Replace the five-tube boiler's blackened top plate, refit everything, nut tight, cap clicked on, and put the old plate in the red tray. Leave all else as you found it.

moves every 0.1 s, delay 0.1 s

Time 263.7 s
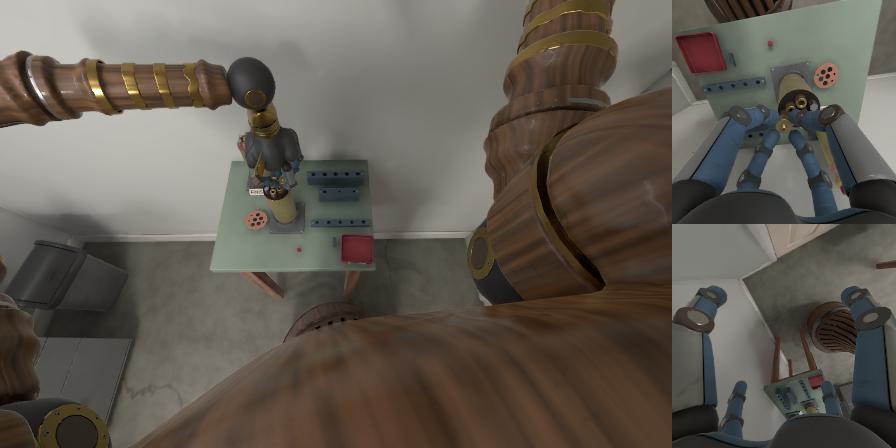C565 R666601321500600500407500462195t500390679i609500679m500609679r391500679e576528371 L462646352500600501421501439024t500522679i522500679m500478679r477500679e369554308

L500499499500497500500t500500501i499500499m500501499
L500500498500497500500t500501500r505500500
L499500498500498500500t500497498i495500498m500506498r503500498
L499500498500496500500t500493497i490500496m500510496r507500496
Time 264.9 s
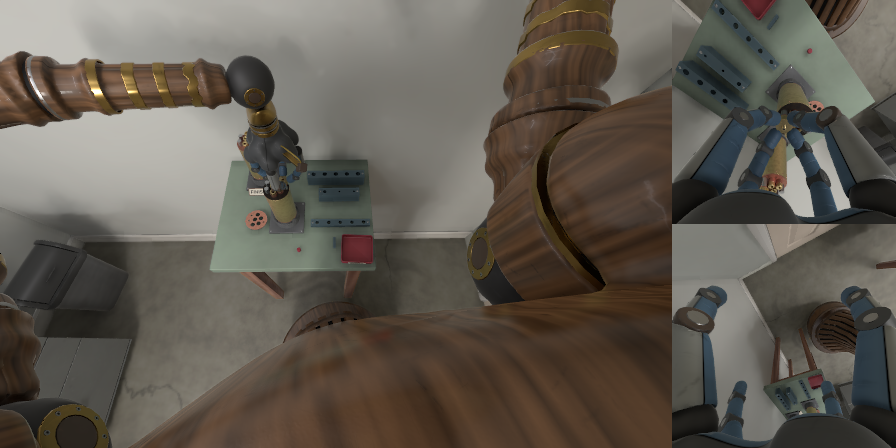C565 R666601321500600500407500462195t500390679i609500679m500609679r391500679e576528371 L462645353500600501528501404020t500520679i520500679m499481679r480500678e369555308

L500500498501461500500
L500499498501471500500
L499499499500484500500
L499500499
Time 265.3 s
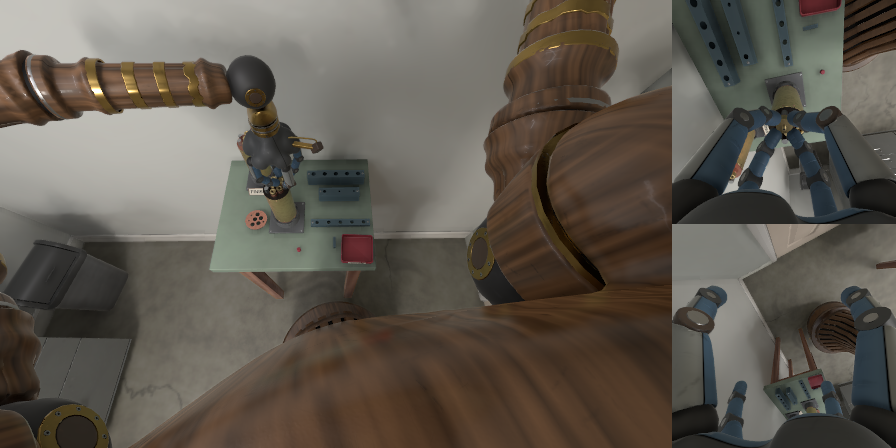C565 R666600321500600500407500462195t500390679i609500679m500609679r391500679e576528371 L462645353499600501560501420020t500520679i520500679m499481679r480500678e369555308

hold
hold
L499495498
L499490498
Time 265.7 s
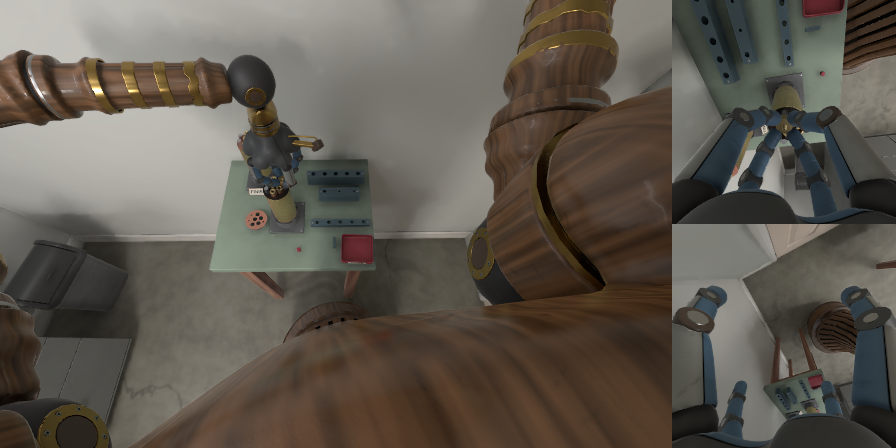C565 R666600321500600500407500462195t500390679i609500679m500609679r391500679e576528371 L462644352500600501560501420020t500520679i520500679m499481679r480500678e369554308

L500487498
L500485498
L499482496500497499500
L497482491500494499500
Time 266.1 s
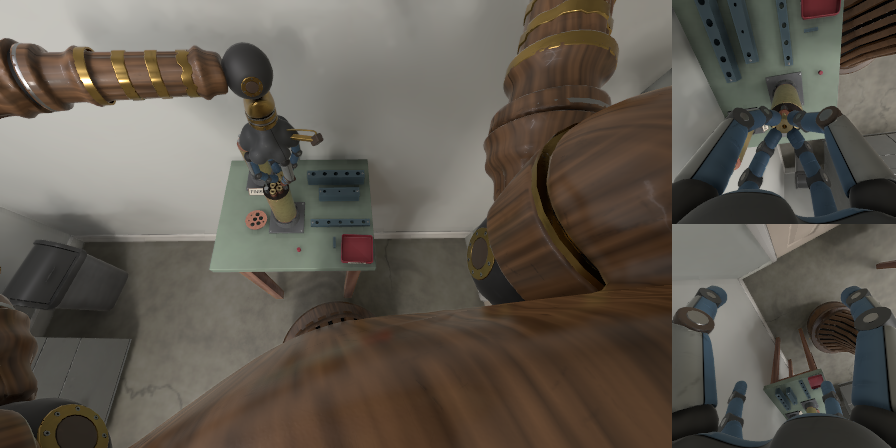C565 R666600321500600500407500462195t500390679i609500679m500609679r391500679e576528370 L462637352500600501562501422020t500520679i520500679m499481679r480500678e368551307

L492494477500490500500
L488507463500487500500e485504487
L487514455500486500500e480511484
L486517454499485500500i487500493r509499495e480509483
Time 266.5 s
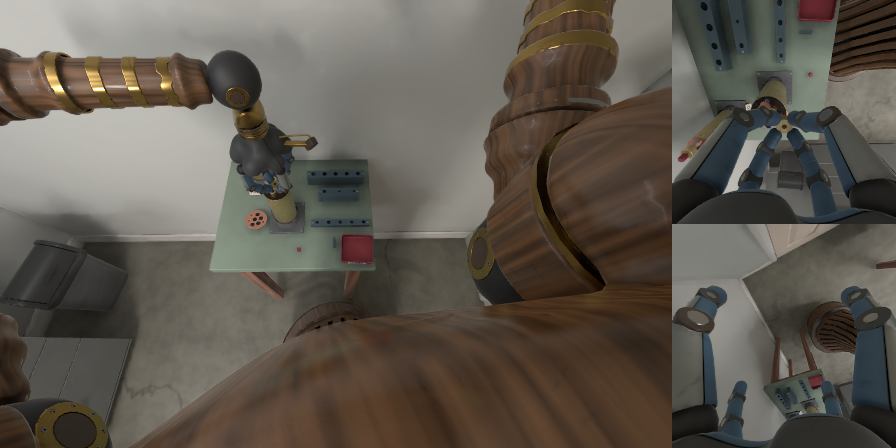C565 R666601321500600500407500462195t500390679i609500679m500609679r391500679e576528371 L457641336500600501576501435020t500520679i520500679m499481679r480500678e362552301

L487521456499484500500e484511485
L489526461499483500500
L491533470499483500500
L493539478499483500500
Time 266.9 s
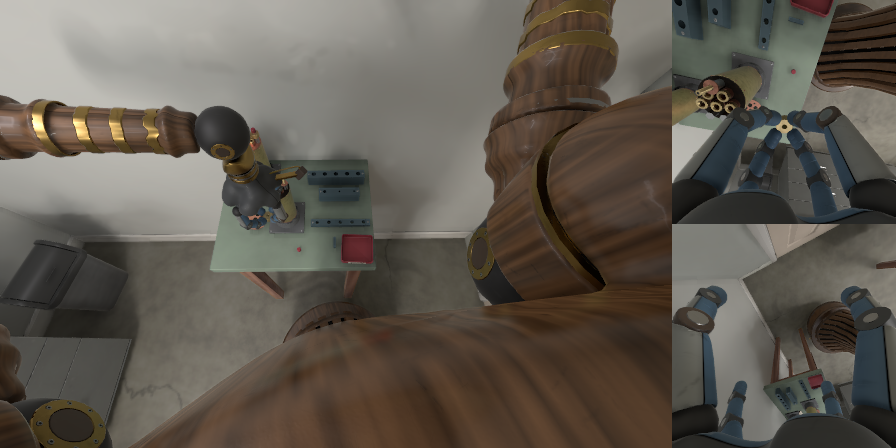C565 R666601322500600500407500462195t500390679i609500679m500609679r391500679e576528371 L453652323500600501589500454020t500520679i519501679m499481679r480500678e355558295

L496544486500483500500
L497548493500484500500
L499550497500485500500e502542498
L500549498500485500500
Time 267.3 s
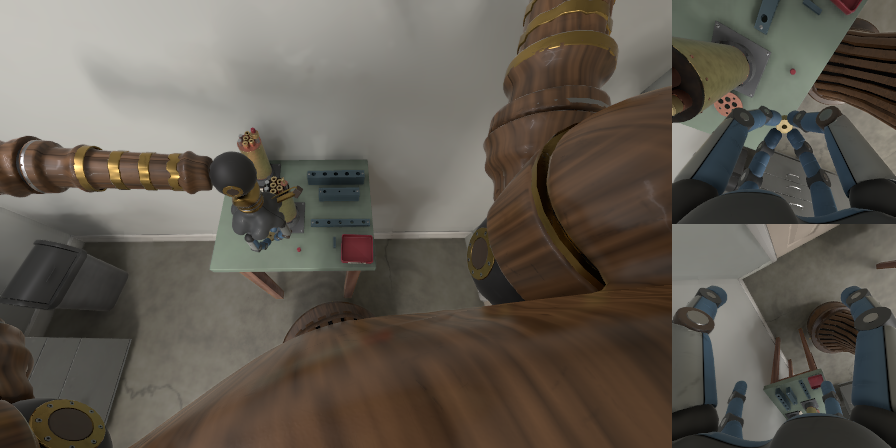C565 R666601322500600500407500462195t500390679i609500679m500609679r391500679e576528371 L453676319500600500598500480020t500520679i519501679m499481679r480500678e355574294

L500549498501485500500
L499548499501485500500
L499542499501488500500
L499535499501492500500
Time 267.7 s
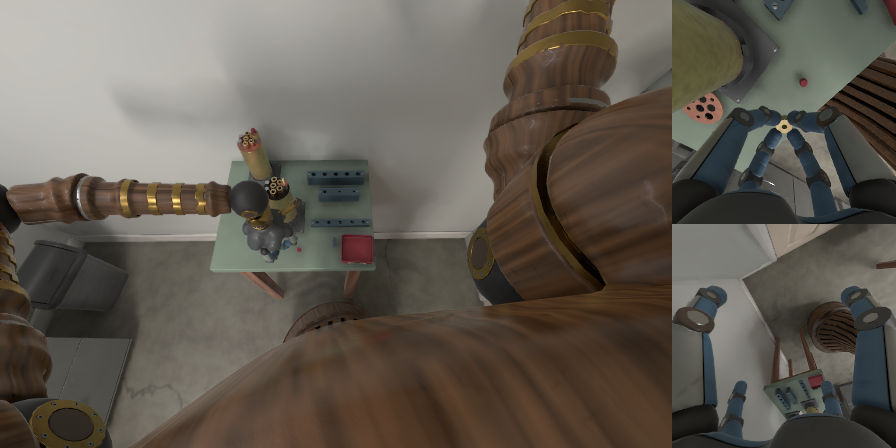C565 R666601322500600500407500462195t500390679i609500679m500609679r391500679e576528371 L452696319500600500600500500020t500520679i519501679m499481679r480500678e358590292

L500525498
L500516498
L500509499
L499506499t499492496i487499493r509500496
